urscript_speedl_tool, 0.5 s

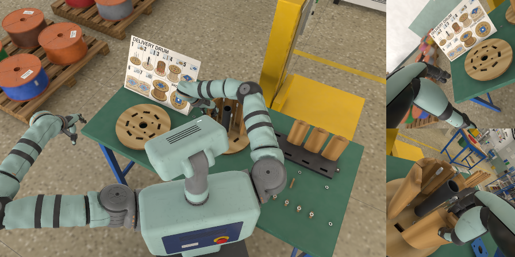R 55 1102 851, 1 100 -1, 100 -1 2, 15, tips 12 26 104, 17 53 105, 3 54 105. L -446 943 650, 0 100 0, -16 0 -99, 81, tips 13 10 103, 18 -89 104, 3 -90 105. Base. Camera 1289, -1 82 57, 100 1 0

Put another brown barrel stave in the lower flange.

speedl(in_tool([0.074, -0.014, 0.006, 0.01, -0.01, 0.18]), a=5) # right
rq_move(255) # right
set_thumb([0.000, 0.000, 0.000]) # right
set_index([0.000, 0.000, 0.000]) # right
set_middle([0.000, 0.000, 0.000]) # right
speedl(in_tool([0.000, 0.000, 0.000, 0.00, 0.00, 0.00]), a=5) # left
rq_move(0) # left
set_thumb([0.000, 0.000, 0.000]) # left
set_index([0.000, 0.000, 0.000]) # left
set_middle([0.000, 0.000, 0.000]) # left
set_base([0.000, 0.000, 0.000])
